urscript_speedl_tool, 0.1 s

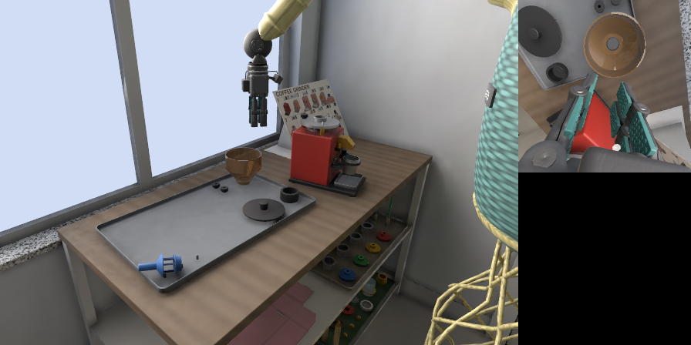R -1 314 1098, 1 100 0, -17 0 99, 30. Base. Camera 1327, 0 42 91, 100 -1 0

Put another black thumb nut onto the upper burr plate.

speedl(in_tool([0.182, -0.018, 0.110, 0.00, -0.01, -0.74]), a=5)
rq_move(186)
set_base([0.000, 0.000, 0.00])
